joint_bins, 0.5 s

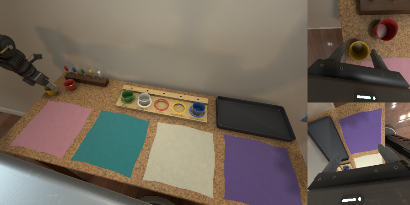R joints 134 50 -121 132 -75 23 -103, 400 -330 1093, 0 0 -100, -100 -1 0, 110. L joints 90 69 -109 57 -59 16 70, 509 693 895, 25 -6 -97, -22 -98 0, 76. Torso joints 757. Base. Head 16 51. Camera 123 21 1447, 61 17 -78, 27 -96 0

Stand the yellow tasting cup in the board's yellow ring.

128 128 128 128 128 128 128 255 123 127 128 127 133 129 129 166 128 128 128 128 128 128
